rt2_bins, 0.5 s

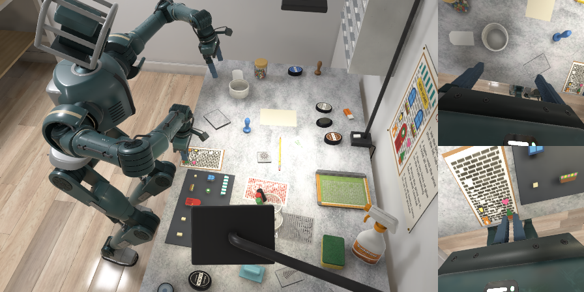R 359 -69 46, 0 0 -100, 1 -100 0, 10. L 414 312 183, 27 0 -96, 0 -100 0, 110. Base. Camera 662 -948 1086, -13 67 -73, 98 18 -2

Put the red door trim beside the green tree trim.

0 145 83 142 129 127 24 97 128 128 128 128 128 128 0 128 128 128
